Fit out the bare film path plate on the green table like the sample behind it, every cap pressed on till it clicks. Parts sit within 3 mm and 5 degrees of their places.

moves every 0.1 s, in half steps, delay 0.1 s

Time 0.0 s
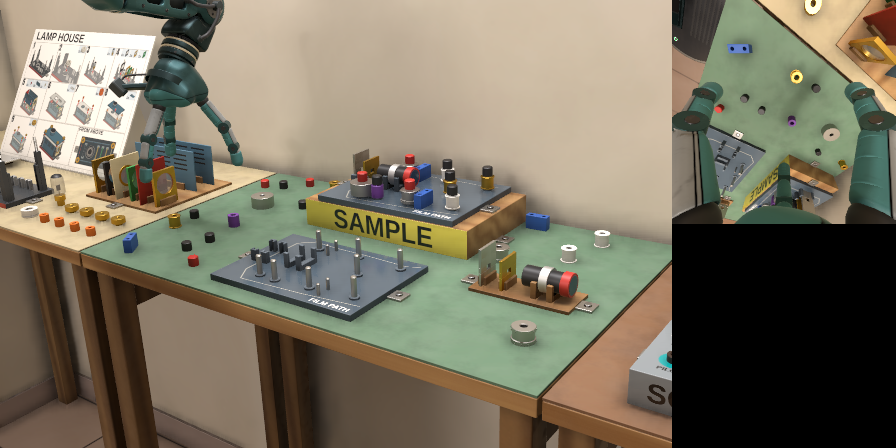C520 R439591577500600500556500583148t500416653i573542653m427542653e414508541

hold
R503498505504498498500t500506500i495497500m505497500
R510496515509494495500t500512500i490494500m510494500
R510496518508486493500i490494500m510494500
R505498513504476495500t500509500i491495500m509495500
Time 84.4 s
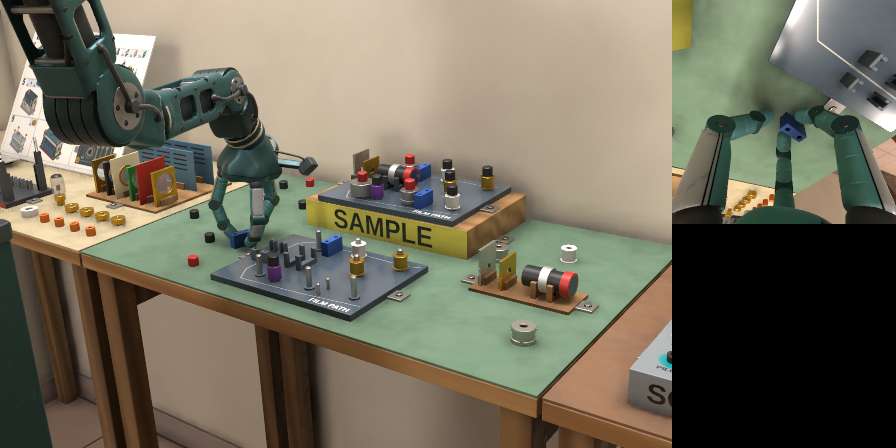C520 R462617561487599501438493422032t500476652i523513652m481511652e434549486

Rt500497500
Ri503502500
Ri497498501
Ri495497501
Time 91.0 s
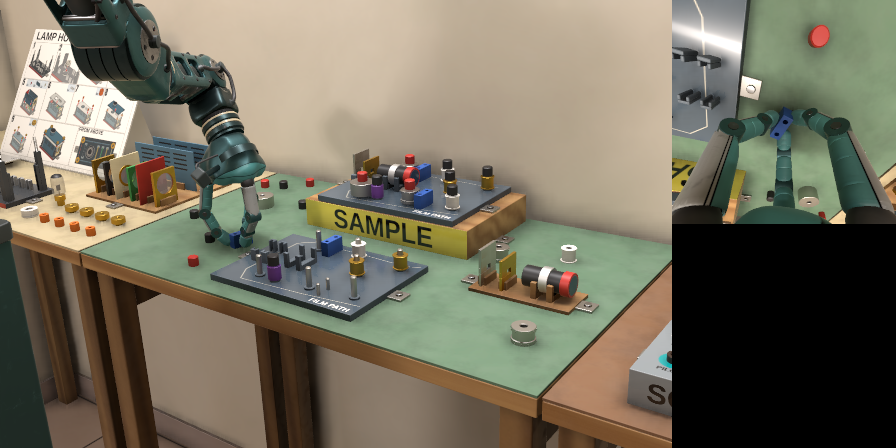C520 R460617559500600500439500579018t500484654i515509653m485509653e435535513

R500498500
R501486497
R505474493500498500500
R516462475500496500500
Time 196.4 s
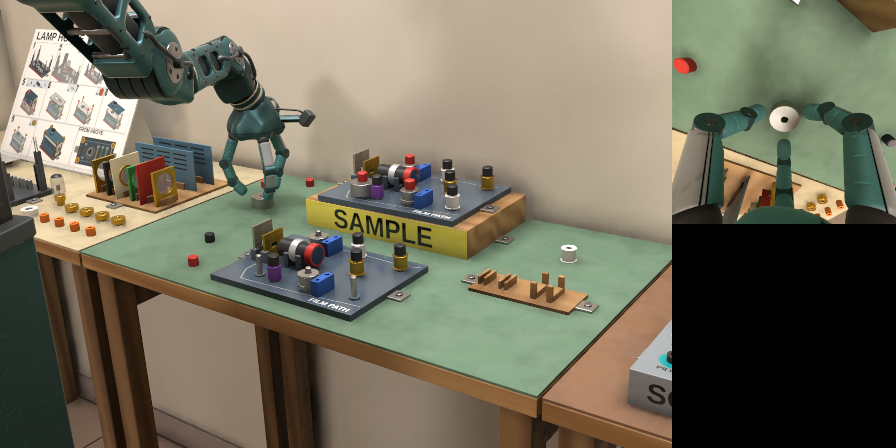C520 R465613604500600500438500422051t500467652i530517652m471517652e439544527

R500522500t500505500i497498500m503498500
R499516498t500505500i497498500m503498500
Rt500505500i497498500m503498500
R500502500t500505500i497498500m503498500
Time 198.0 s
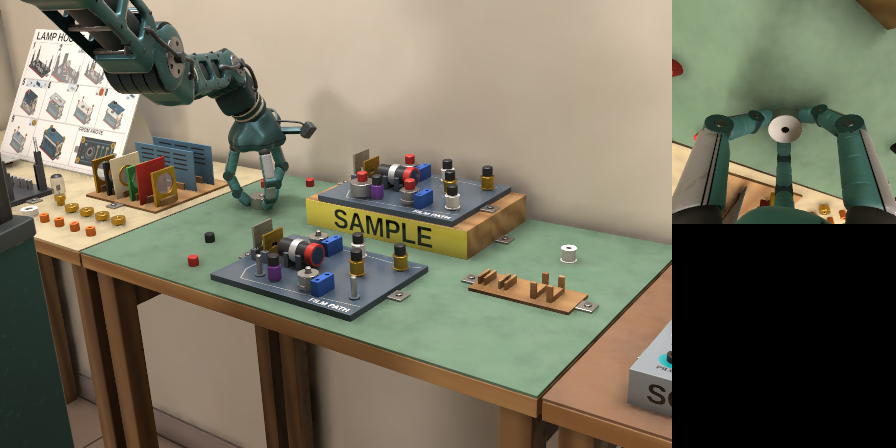C520 R465618604500600500438500422036t500476652i523513652m477513652e439543528

R500486496500504500500m510495496
R501474486500508500500i491495496m510495496
R502464462500516500500t500509497i490495496m511495496
R504458436500524500500i490495496m512495496
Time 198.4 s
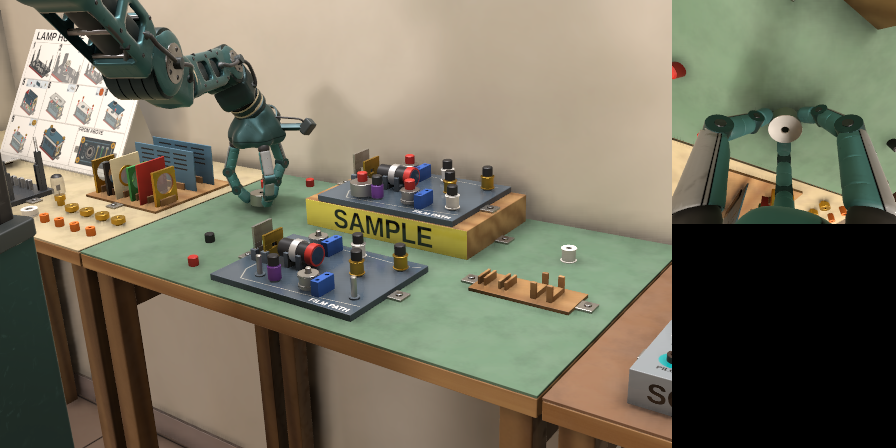C520 R465615603500600500435500424035t500476652i523513652m477513652e439545526

R504458411500528500500t500510496i489495496m512494495
R507460396500530500500i489495496m512494495
R508466389498532501500i489495496m512494495
R509470386498532501500i489495496m512495495
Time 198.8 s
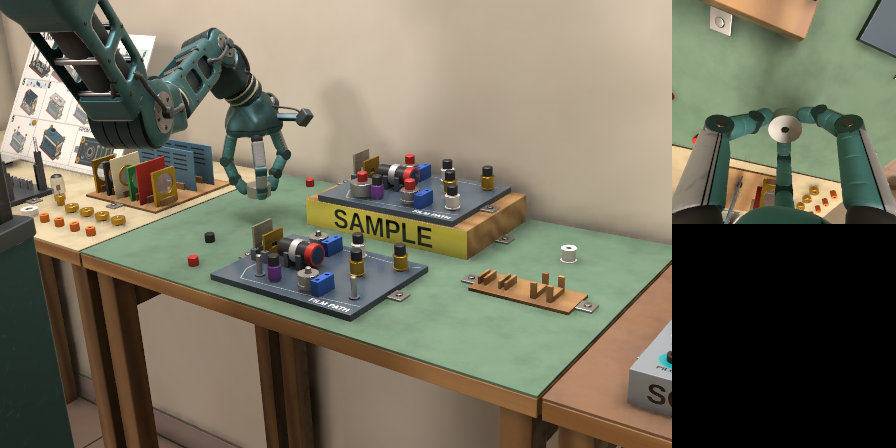C520 R466607587500600501422501437035t500476652i523513652m477513652e436559512

R507474387498530501500i489495496m513495495
R508478384498530501500i489495496m513495495
R508480384497530499500i489495496m513495495
R508484384497530499500i489495496m513495495
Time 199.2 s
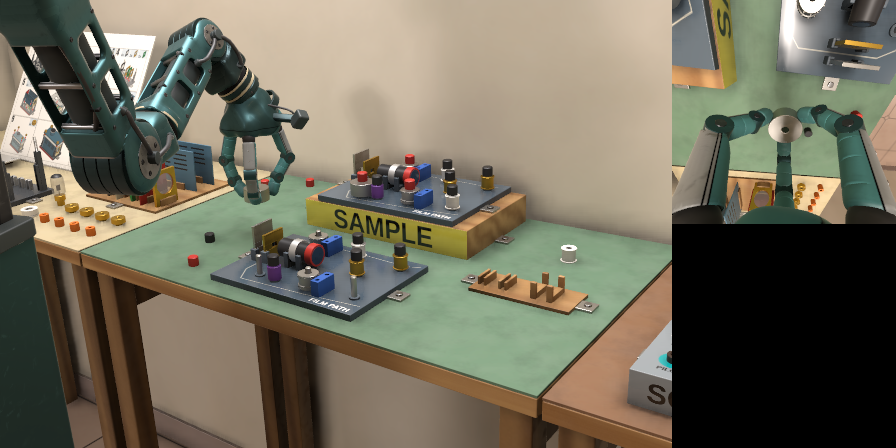C520 R468602566500600501412500453035t500476652i523513652m477513652e434568496

R508490384497532499500i489495496m513495495
R509496386498532501500i489495496m513495495
R507504396498530501500i489495496m513495495
R507510408497528499500i489495496m513495495
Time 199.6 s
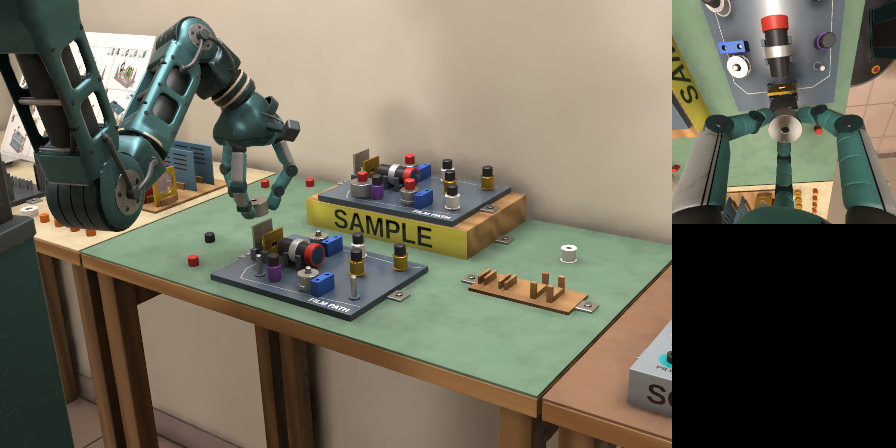C520 R469599539500600501403500476035t500476652i523513652m477513652e431573481

R506520431497524499500i489496496m513495495
R504528452498520501500i489496496m513496495
R503528476498514501500i489496496m513496495
R500522491i489496496m513496495
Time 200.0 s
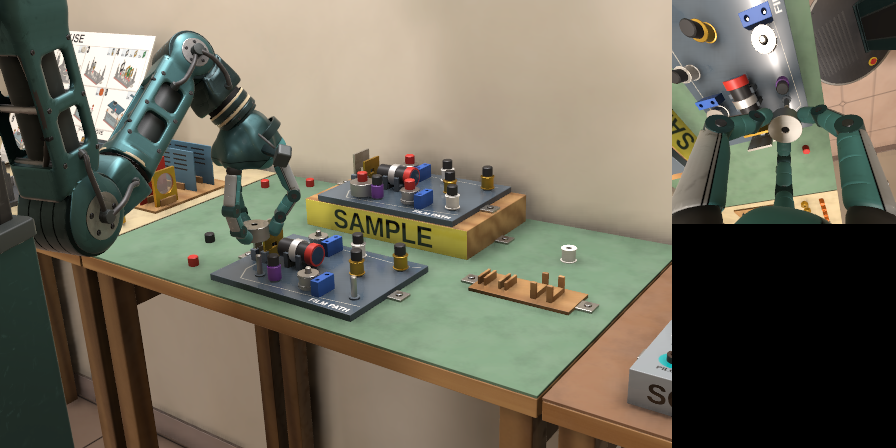C520 R471603523500600500400500494035t500476652i523513652m477513652e427575470

R500512500499502498500i489496496m513496495
Ri489496496m513496495
Ri489496496m513496495
Ri489496496m513496495
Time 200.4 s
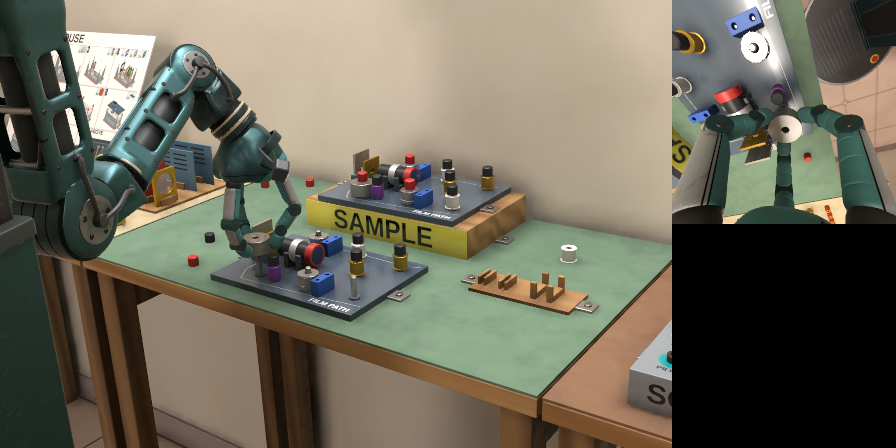C520 R471606522500600499400500497035t500476652i523513652m477513652e426575468

Ri489496496m513496495
R502502499i489496496m513496495
R504504500i489496496m513496495
R504508500i489496496m513496495
R503510501i488496496m513496495
R500510500i488496496m513496495
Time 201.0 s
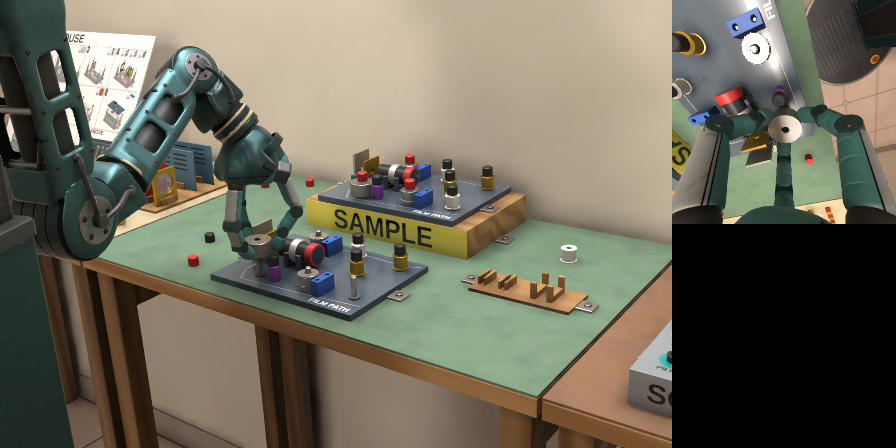C520 R471607522500600499400500497035t500476652i523513652m477513652e426575468

R500510500i488496496m514496495
R500512500i488496496m514497495
R500512500i488496496m514497495
R500510500i488496496m514497495
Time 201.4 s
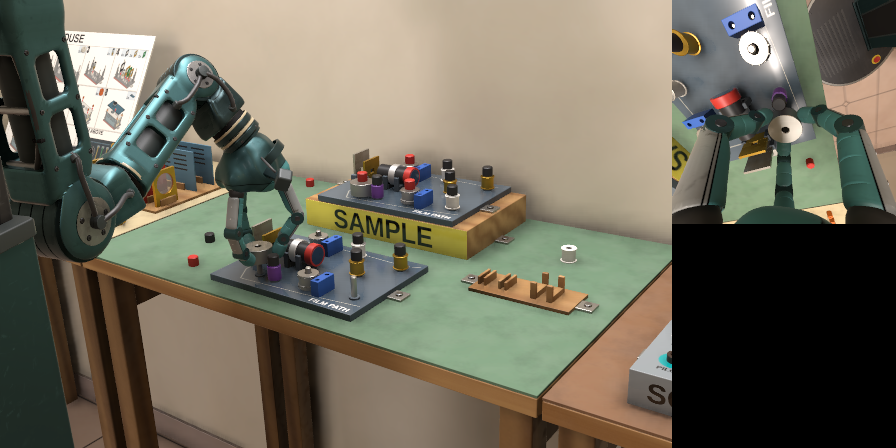C520 R471610522500600499400500497035t500476652i523513652m477513652e425575467

R500510500i488496495m514497495
R500510500i488496495m514497495
R500512500i488496495m514497495
R500512500i488496496m514497495
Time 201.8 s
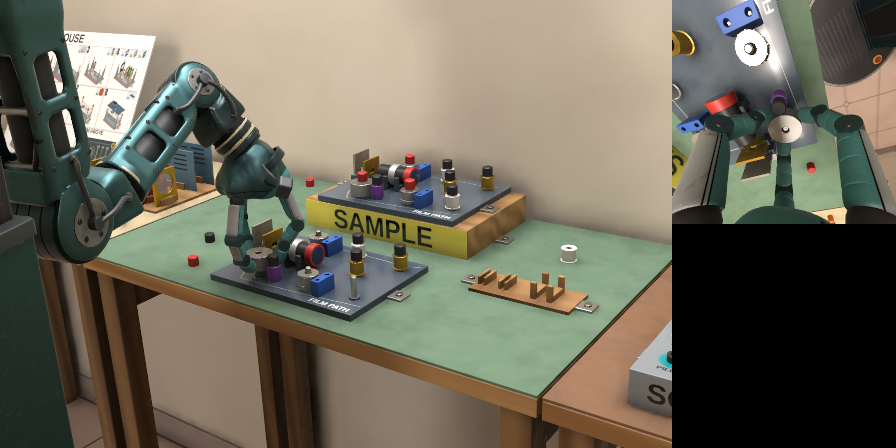C520 R471612522500600499400500497035t500476652i523513652m477513652e425575466

R500510500i488496496m514497495
R500508500i488496496m514497495
Ri488496495m514497495
Ri488496495m514497495
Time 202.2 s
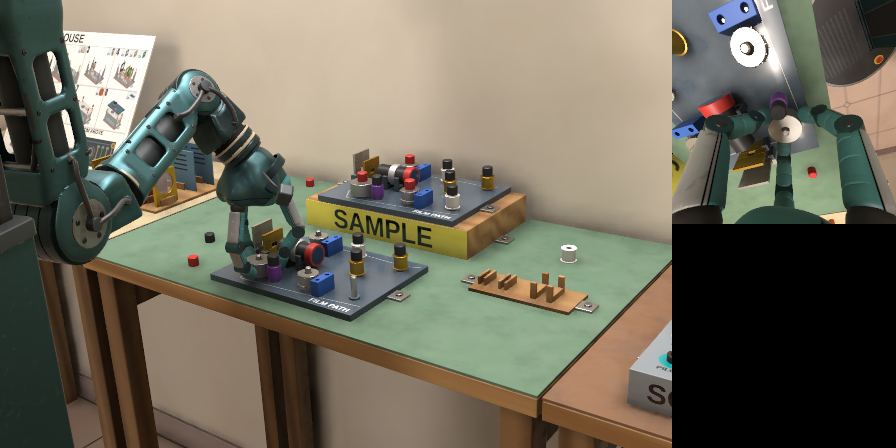C520 R471614522500600499400500497035t500476652i523513652m477513652e425575466

Ri488496495m514497495
Ri488497496m514497495
Rt500505498i493498498m508498498
Rt500501500i499500500m501500500
R500498500t500499500i501500500m499500500
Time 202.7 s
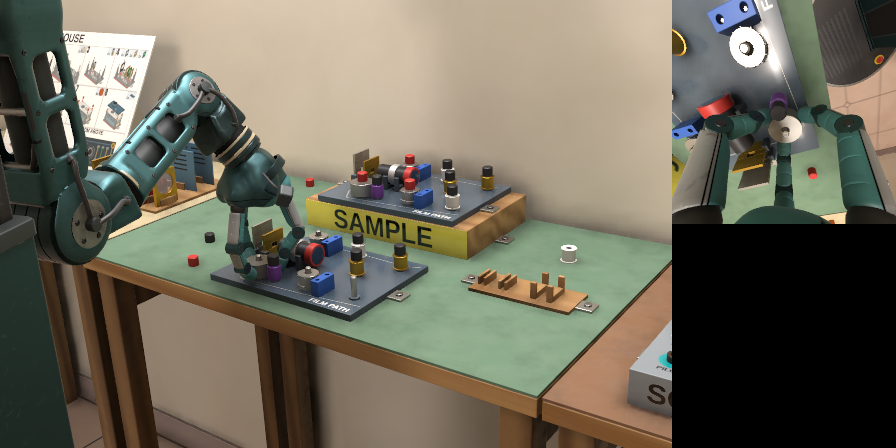C520 R471614522500600499400500497036t500476652i523513652m477514652e425575466

R500496500t500498500i501501500m499501500
R500490500t500498500i502501500m498501500
R500480500t500498500i502501500m498501500
R496468505t500497500i503502500m497502500
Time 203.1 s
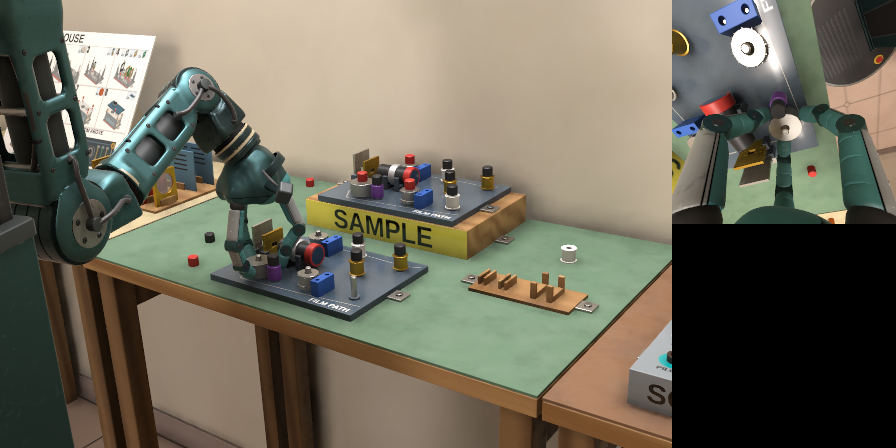C520 R471613522500600499400500497040t500474652i525515652m475515653e425575466

R482458512t500496500i502501500m499501500
R461458528t500496500
R437466543
R424480553
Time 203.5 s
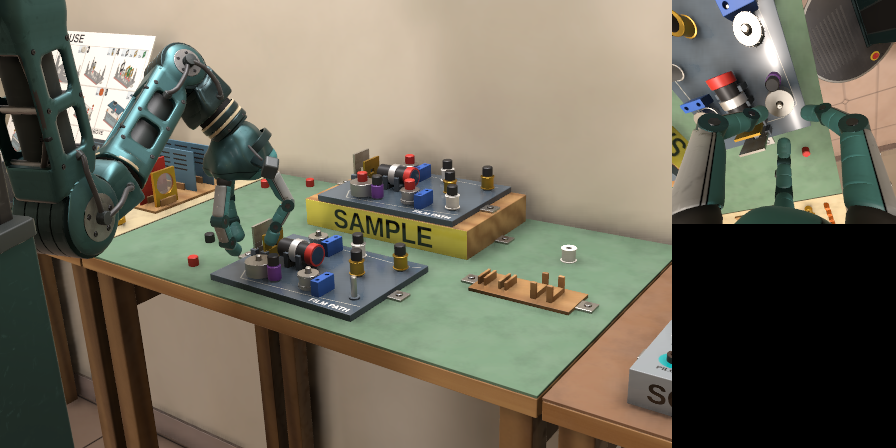C520 R466605526501600500400501497046t500469652i527516652m473516653e426575469

R420494557501500502500
R424510553
R437522543
R454530532
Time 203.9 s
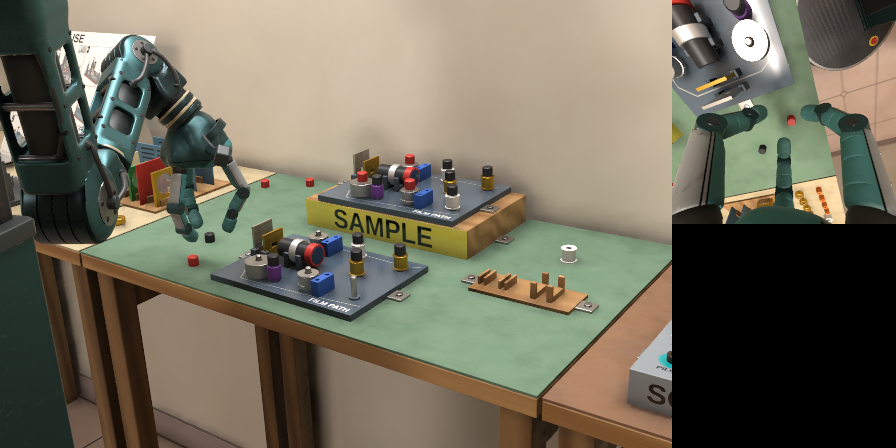C520 R449605537501600500400501497047t500469653i527516652m473516653e425574476

R470536521
R485534510
R496524505
R500514500
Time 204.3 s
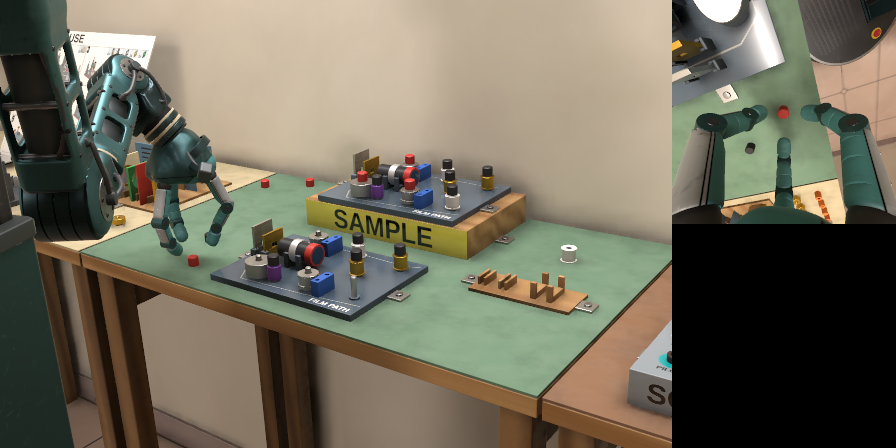C520 R444611541500600500400500497047t500469653i527516652m473516653e424574478

hold
hold
hold
R500502500t500505500i496498500m505497500
R502506499
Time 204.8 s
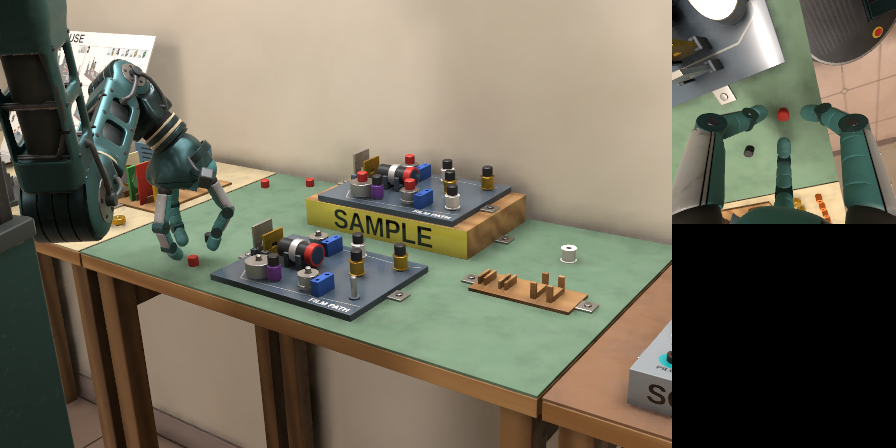C520 R444613541500600500400500497047t500469653i527516652m473516653e424574477

R502510499t500505500i496498500
R502510499t500505500i496498500m505497500
R502512499t500505500i496498500m505497500
R502512499t500505500i496498500m505497500
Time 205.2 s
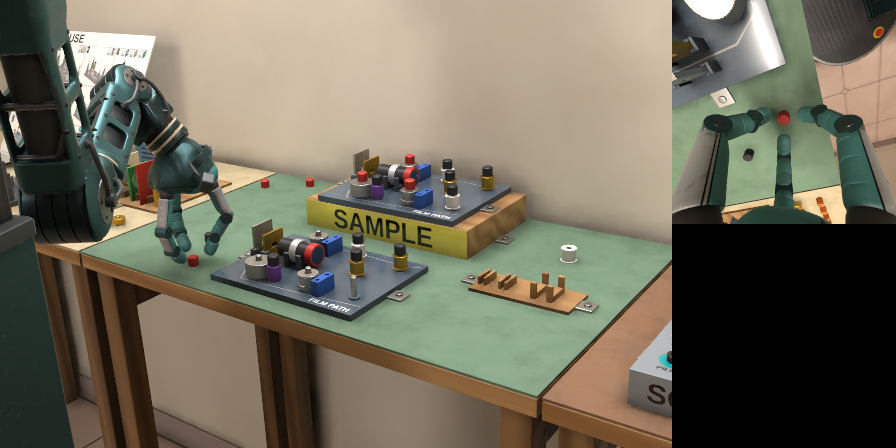C520 R444614541500600500400500497034t500475653i523513652m479512653e424574477

R500512500t500505500i496498500m505497500
R500510500t500505500i496498500m505497500
Rt500505500i496498500m505497500
R500504500t500505500i496498500m505497500
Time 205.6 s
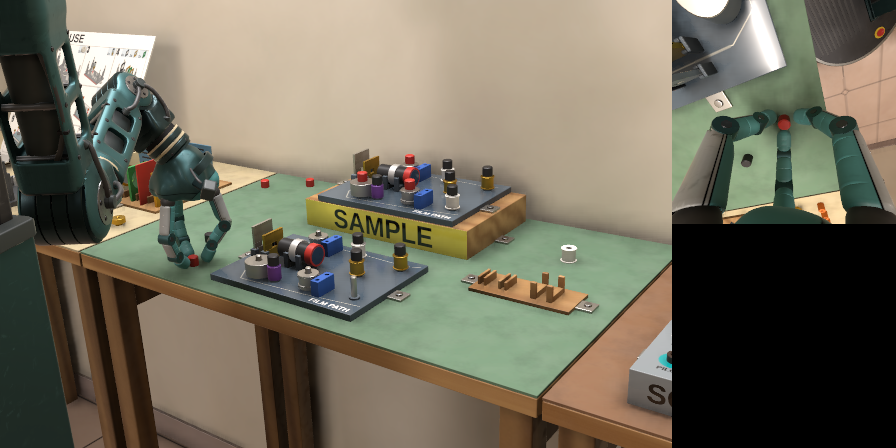C520 R444617541500600500400500497022t500482653i518511652m484509653e424574476

Rt500505500i496498500m505497500
Rt500505500i496498500m505497500
Rt500505500i496497500m505497499
Rt500502499i497498499m504498498
R500498500t500505497i493496496m508496495
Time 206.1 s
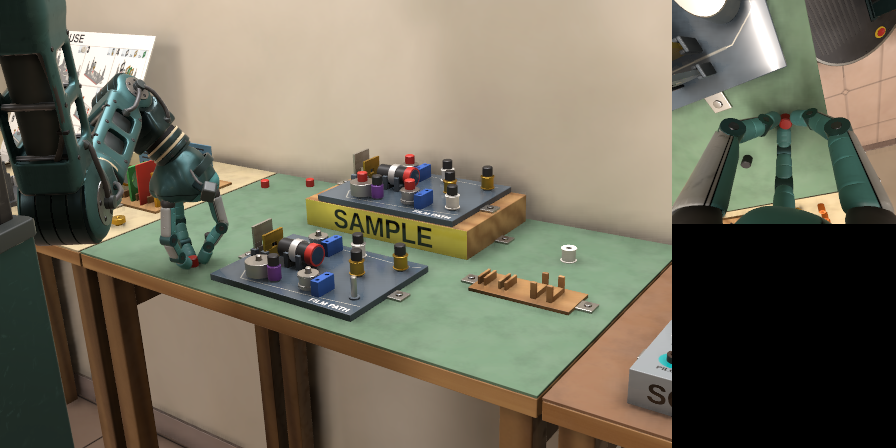C520 R444617541500600500400500497013t500487653i515509653m489507654e424574476

R504486498t500508495i489494493m511493492
R510472493t500508496i490494494m510494494
R530458479t500507496i491495495
R551450463t500506497
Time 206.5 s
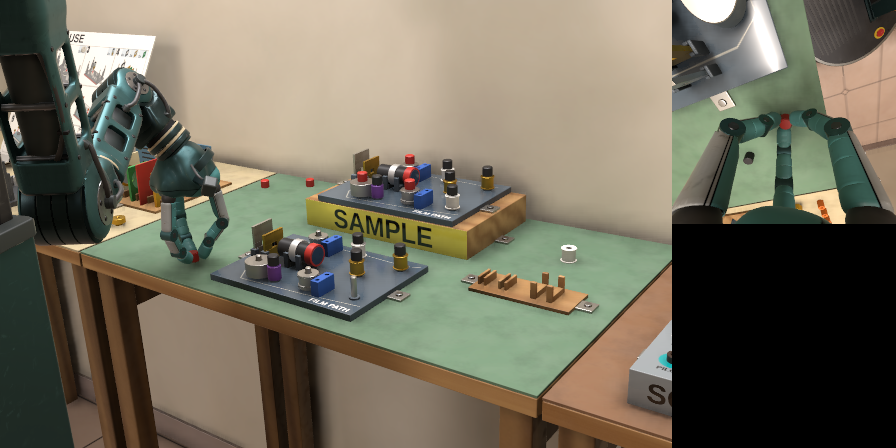C520 R445614540500600500400500497011t500487652i514508652m490506652e424574476

R568452449i492495496m509495496
R576458443
R573470447
R566482453
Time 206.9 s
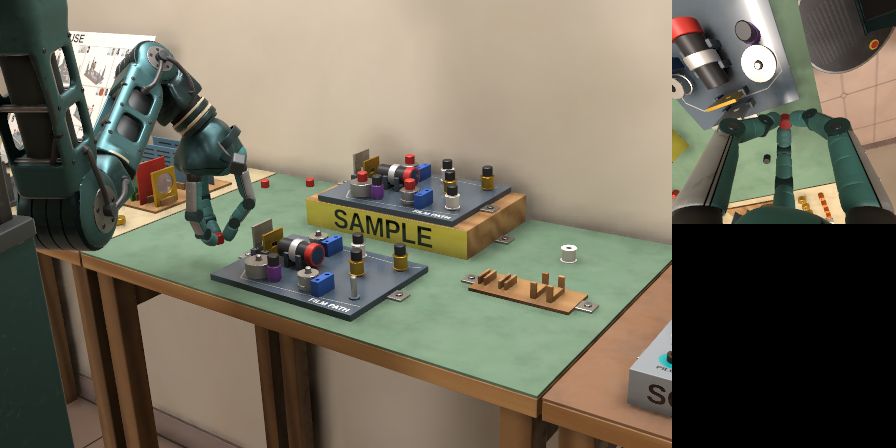C520 R458605531499600500400499497011t500487652i514508652m490506653e426574472

R552498462
R539510472
R522516486
R507516496
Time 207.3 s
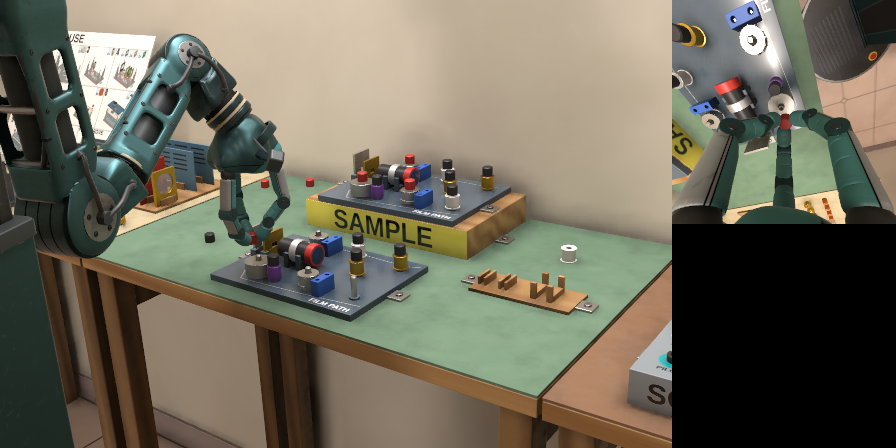C520 R470603523499600500400499497011t500487652i514508652m490506653e426575469

R500510500
hold
hold
hold
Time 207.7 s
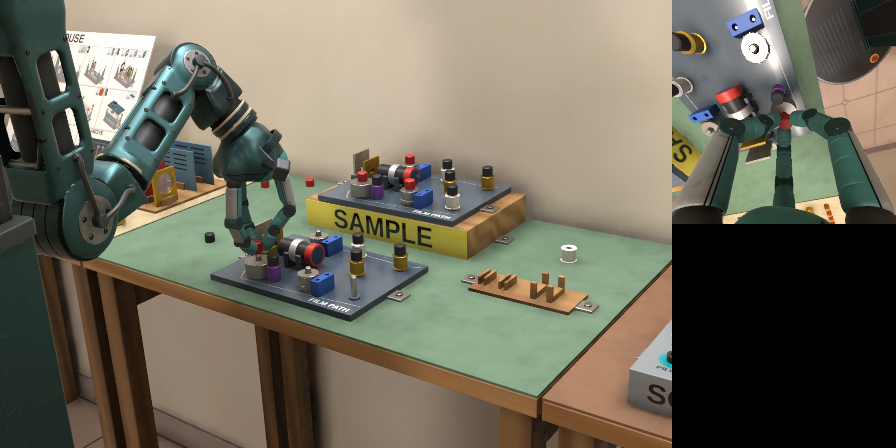C520 R471606522500600500400500497011t500487652i514508652m490506653e426575468

R500502504
R501504506
R501504506
R499506503
R500512500
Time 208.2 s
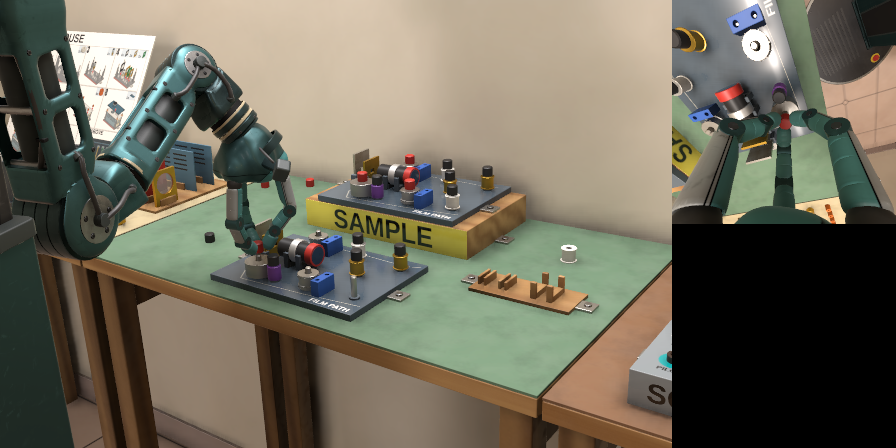C520 R471606523500600500400500497011t500487652i514508652m490506653e426575469

R499516498
R500512500
hold
hold
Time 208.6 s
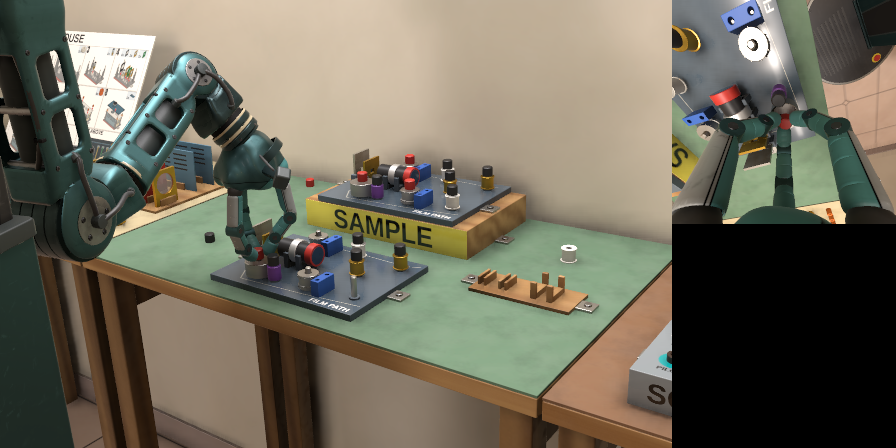C520 R471609523500600500400500497011t500487652i514508652m490506653e426575468

R500504500t500507497i491494495m510494494
R500506500t500513494i484490491m517490489
R500512500t500519489i477486484m524486482
R500518500t500521487i474484481m527485479
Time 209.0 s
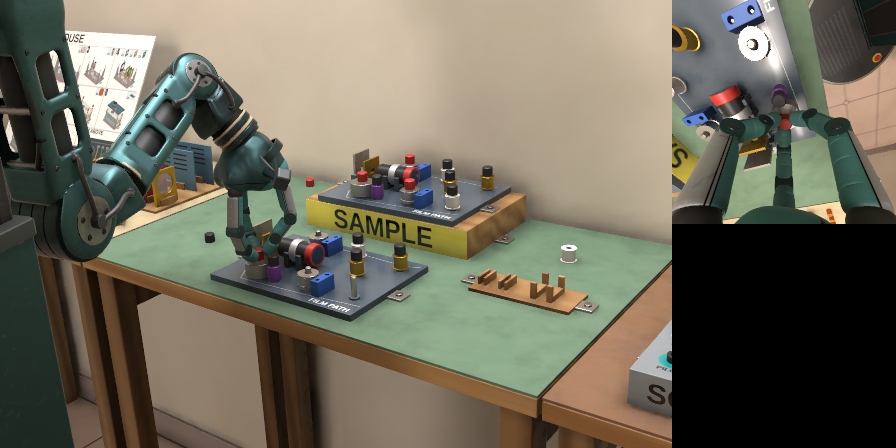C520 R471609523500600500400500497011t500487652i514508652m490506652e426575467

R500524500t500523486i471482478m529483477
R499530498t500523486i469482477m529483476
R499530498t500523485m529483475
R500528500m529483476
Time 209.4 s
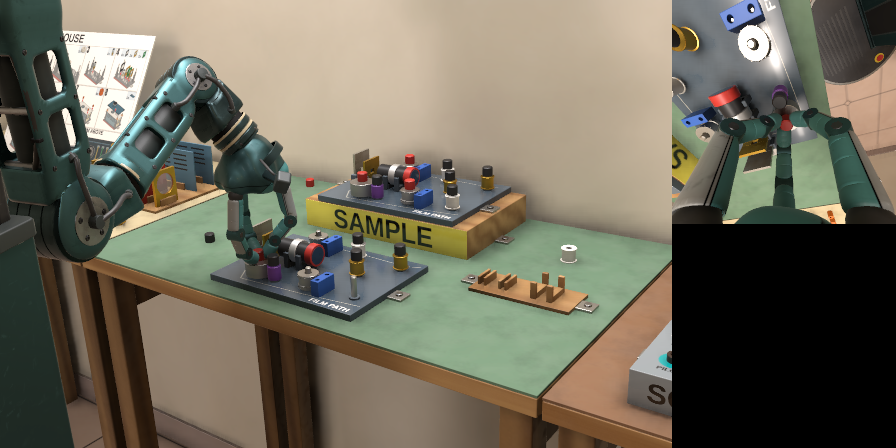C520 R471610523501600501400501497009t500489651i514508651m491505651e425575467

R500514500i470482478
R497498499
R497496499
hold
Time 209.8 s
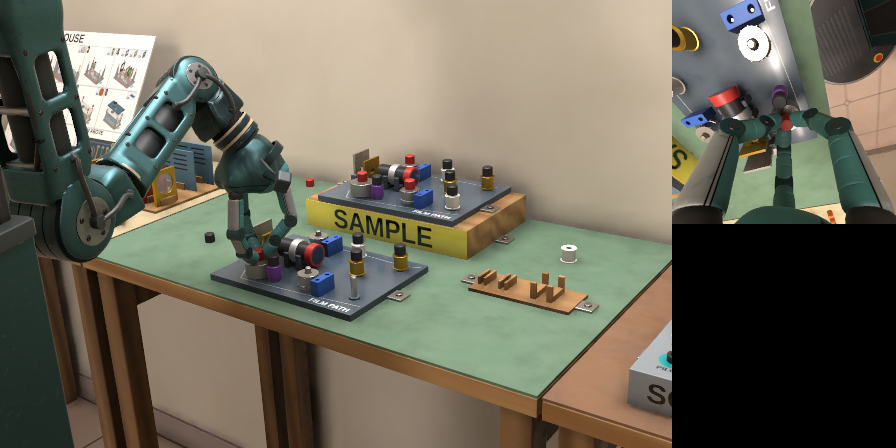C520 R471610523500600500400500497009t500489651i514508651m491505651e426575468

hold
R499498498t500521488i472484480m527484479
Rt500517490i477487485m522487484
Rt500506497i492495496m508495495
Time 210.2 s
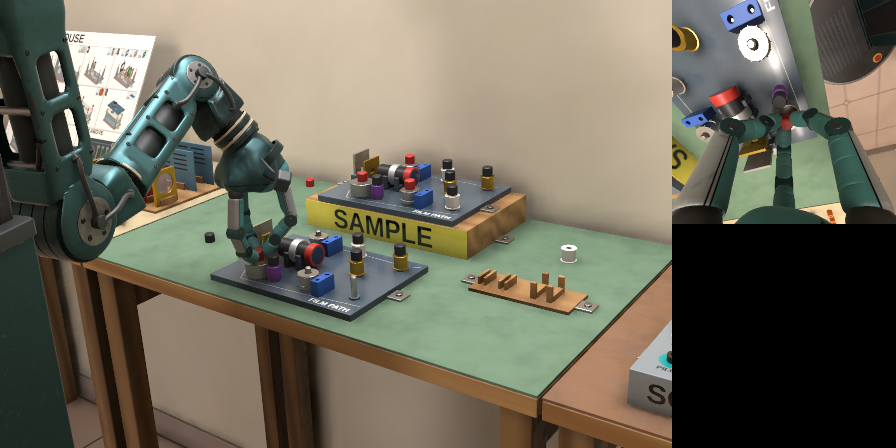C520 R471609523500600500400500497009t500489651i514508651m491505651e426575467

R500496500t500499500i501500500m500500499
R500494500m499500500
R500492500t500499500i501501500m499500500
R498484501t500499499i501501499m499501499
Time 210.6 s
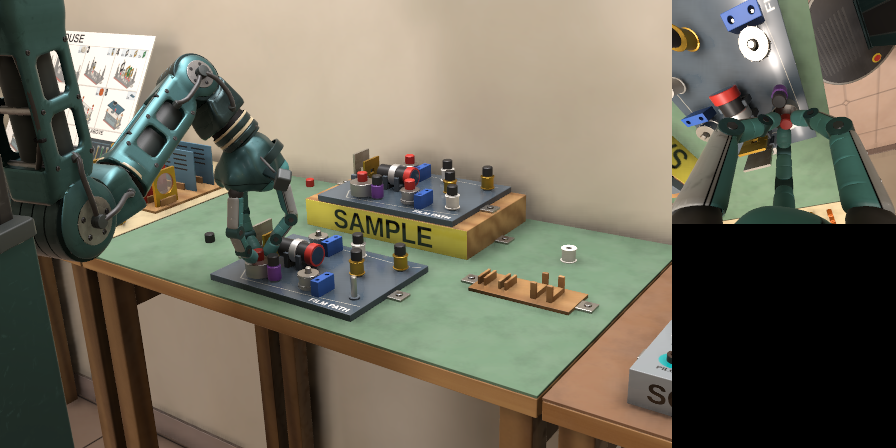C520 R471609523500600500400500497013t500486652i516509652m489506652e426575468

R497474506t500494499i505503499m494503499
R489466526500496500500t500489500i508505500m489506500
R479464550500494500500t500490501i506504501
R468470574500492500500i503501501m493504501
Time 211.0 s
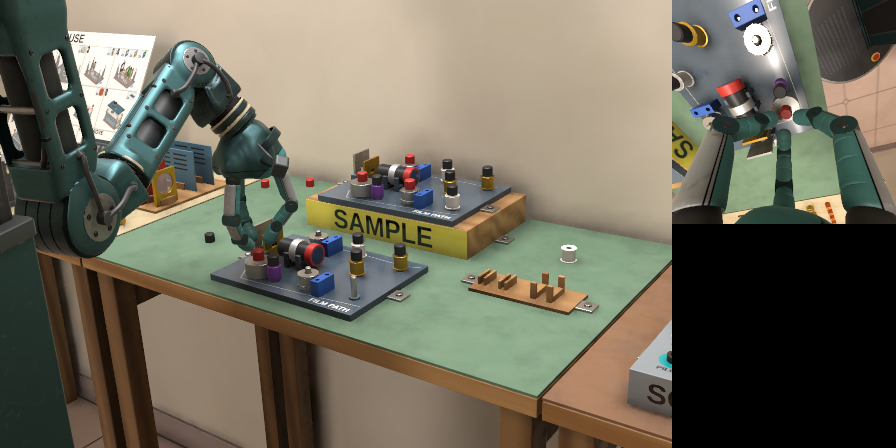C520 R470605524500600500400500497019t500483651i518511651m487508651e427575471

R461478592500492500500
R458484598500492500500
R458488598501492502500
R459492600501492502500t500499500
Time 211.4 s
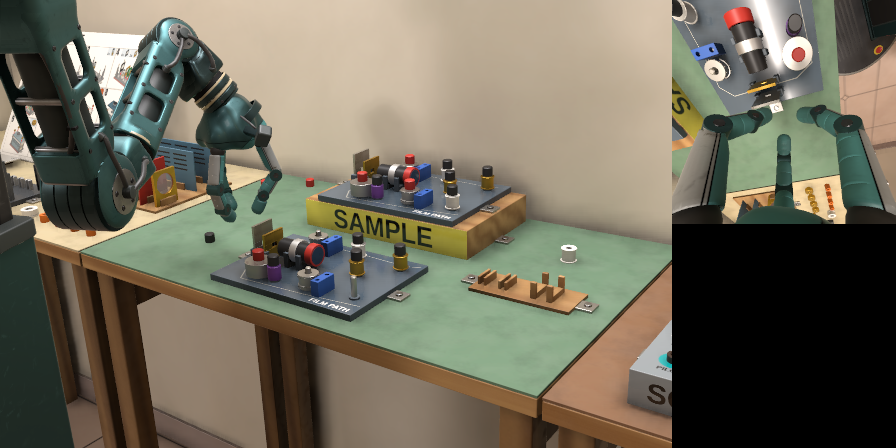C520 R462599543500600500400500491035t500475652i523513652m478513652e429572485

R459496600500492500500
R459500600500492500500
R458502598501492502500
R458502598503492501500
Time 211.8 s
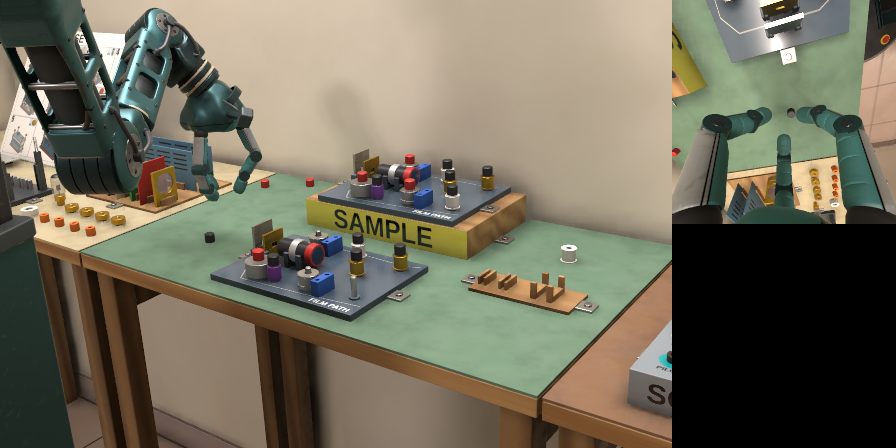C520 R454598561500600499401500485035t500474652i523513652m478513652e428566501

R458504598503492501500
R459510597502492499500
R460514594500492500500
R464518585500492500500
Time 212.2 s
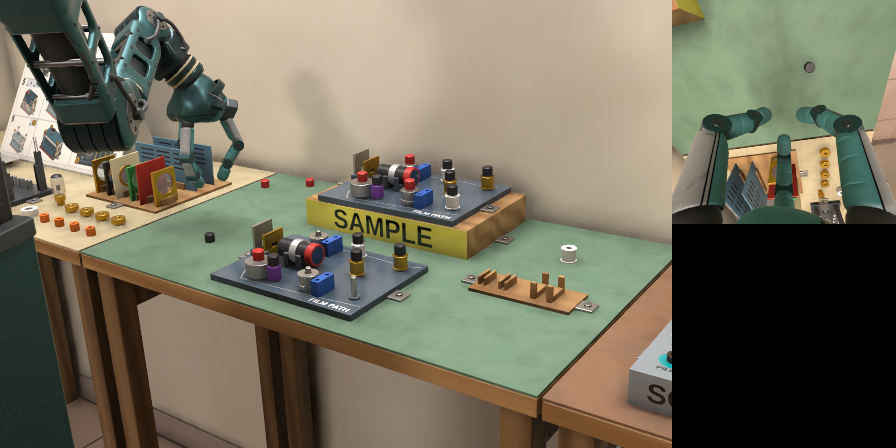C520 R444599584500600500402500479035t500474652i522513652m478513652e425556517

R469520573503492501500
R481524544503494501500
R492522518
R499514503
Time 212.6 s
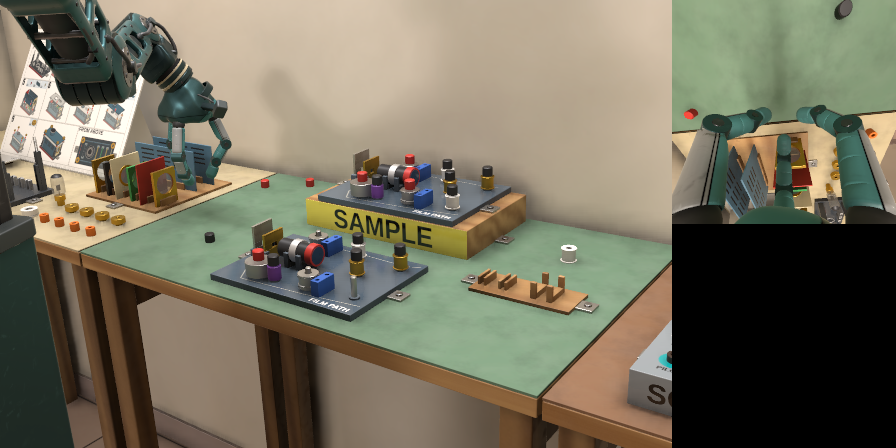C520 R438603599500600499403500474035t500474652i522513652m478513652e422545529

hold
R500500500500498500500
hold
hold
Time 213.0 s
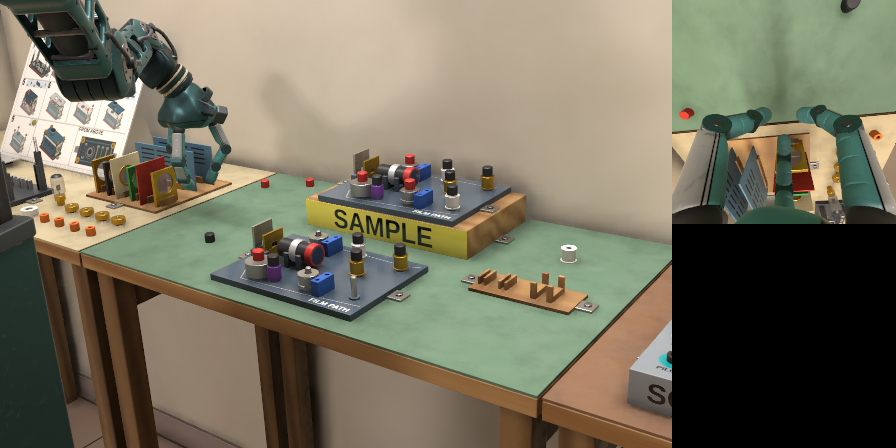C520 R438605600500600500404500473035t500474652i522513652m478513652e422544529

B501500500
B509500498
B523500493
B539499485
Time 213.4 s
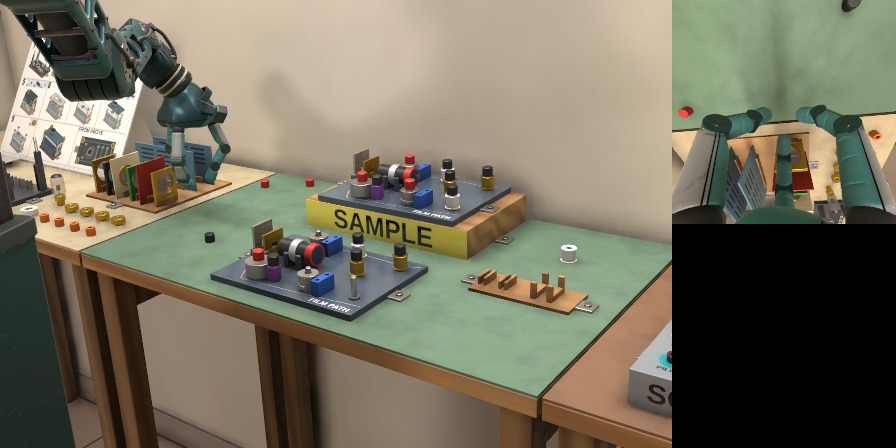C520 R437605600500600500404500472035t500474652i522513652m478513652e422544530

R505508509 B551498476
R507508510 B557498475
B556498478
R501498497 B550498480
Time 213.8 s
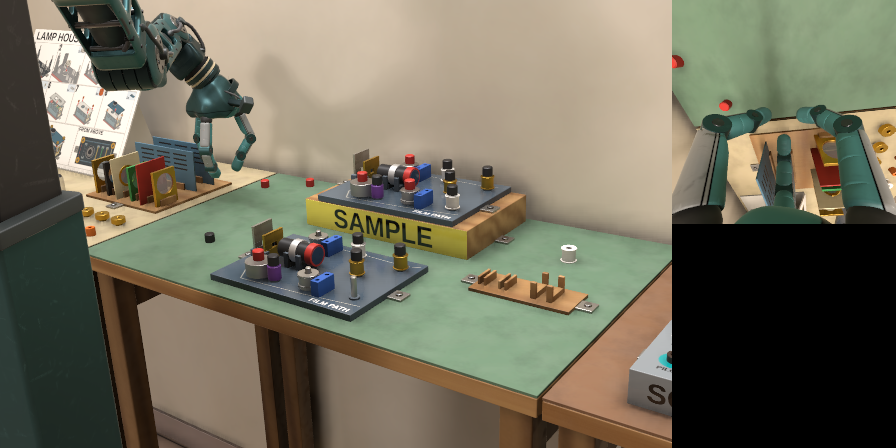C520 R449605618500600500403500475035t500474652i522513652m478513652e432544548

B539498483
B525498488
hold
hold
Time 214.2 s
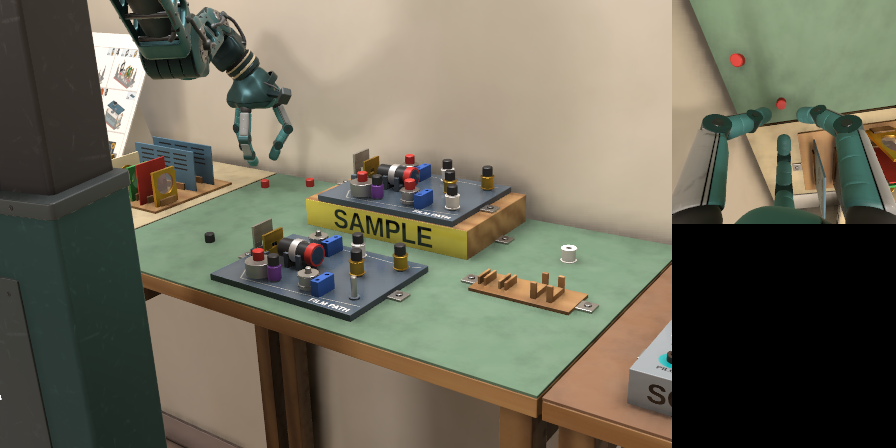C520 R464606633500600499402499480035t500474652i522513652m478513652e443544563

hold
R496496497
hold
hold
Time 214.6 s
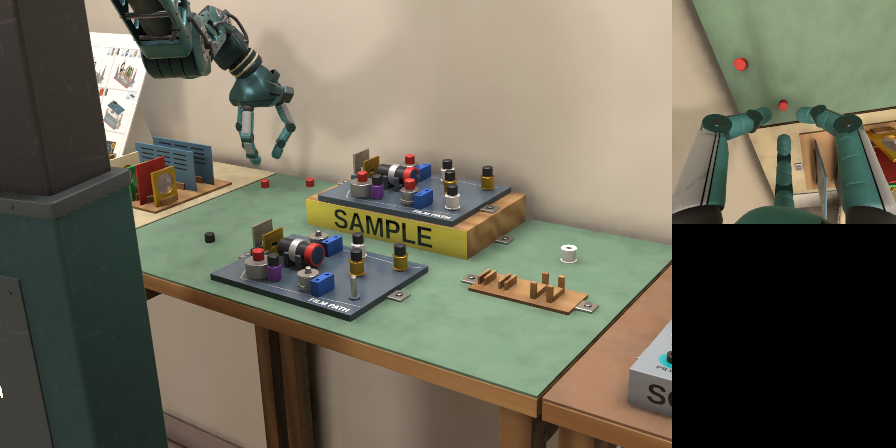C520 R464605632500600500402500480035t500474652i522513652m478513652e443544563

hold
hold
hold
hold
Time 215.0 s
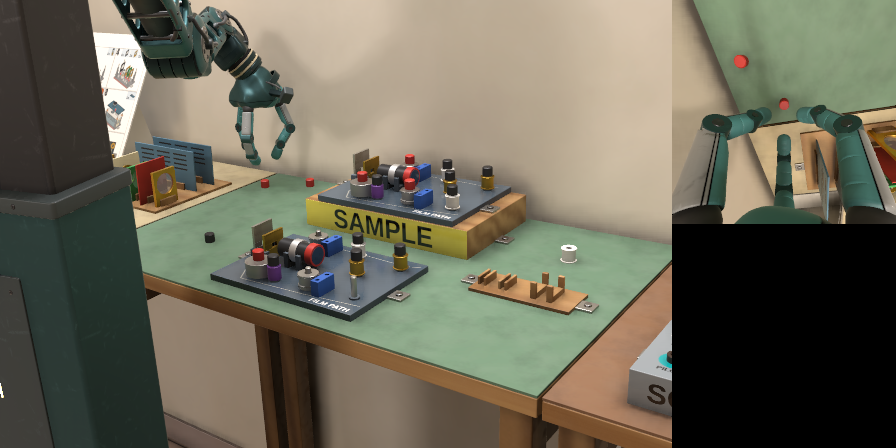C520 R464605632500600500402500480035t500474652i522513652m478513652e443544563

B500500500
R501510502e500508500
R500522500e500522500
R499534498e500536500
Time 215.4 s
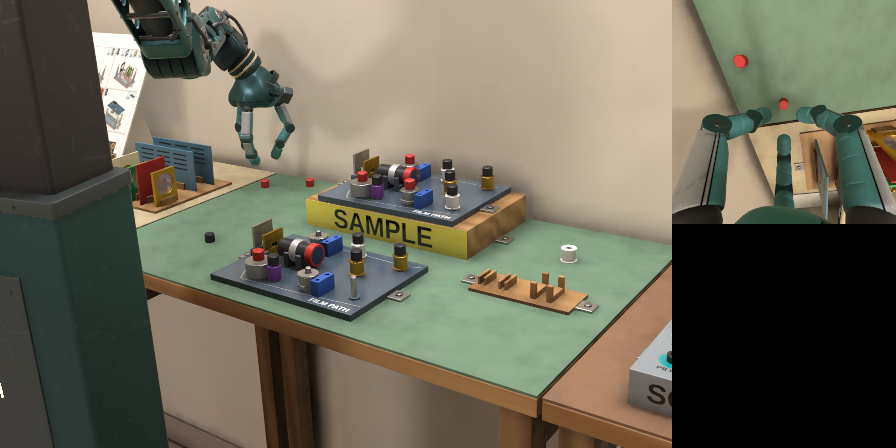C520 R463605632500600500402500480035t500474652i522513652m478513652e443545563

R500534500e500538500
R500526500e500528500
hold
hold
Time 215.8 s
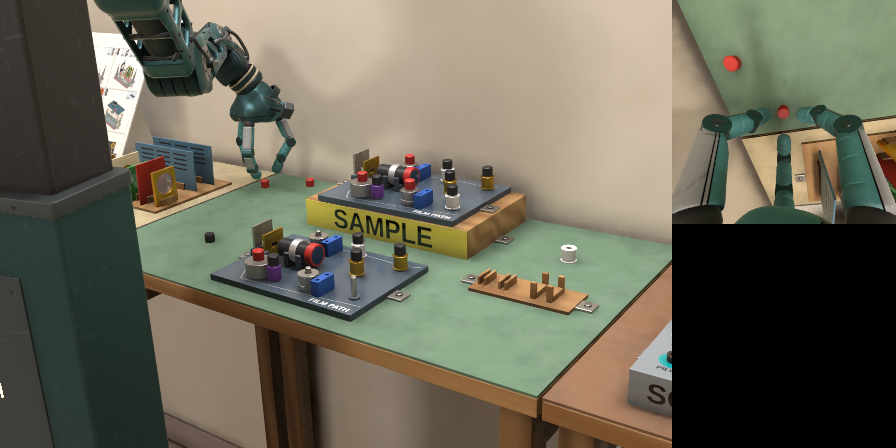C520 R463612632500600500402500480035t500474652i522513652m478513652e443551563

hold
hold
hold
R502506499t500504500i497498500m503498500
